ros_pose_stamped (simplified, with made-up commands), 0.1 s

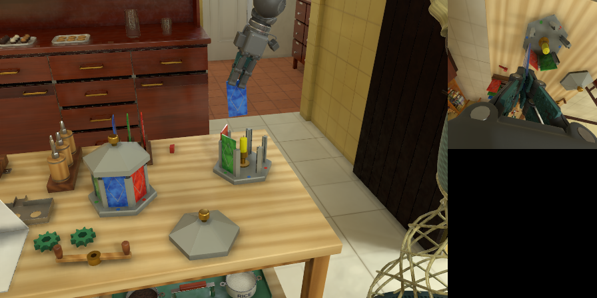R 676 -300 266, 35 5 -93, -19 98 -2, 3. Camera 682 757 641, 3 -87 -50, -100 -3 0
pose: {position: {x: 0.6763, y: -0.3000, z: 0.2664}, orientation: {x: -0.095, y: 0.979, z: 0.008, w: 0.180}}
gripper: {position: 0.0032}

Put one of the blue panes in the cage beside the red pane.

pose: {position: {x: 0.6736, y: -0.3005, z: 0.2567}, orientation: {x: -0.118, y: 0.977, z: 0.016, w: 0.175}}
gripper: {position: 0.0000}
